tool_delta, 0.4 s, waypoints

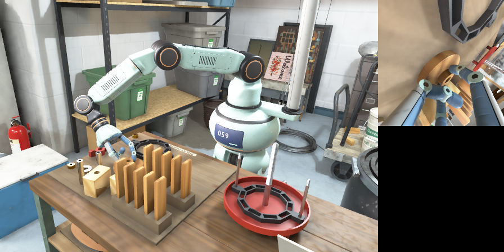R -208 519 866, 61 66 -43, 53 -75 -39, 39, tips 0 28 103, 24 13 150, -23 14 150. Base. Camera 549, 2 39 92, 100 -4 0

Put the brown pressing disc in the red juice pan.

R499501502500500500484t500500500i487494496m509494497
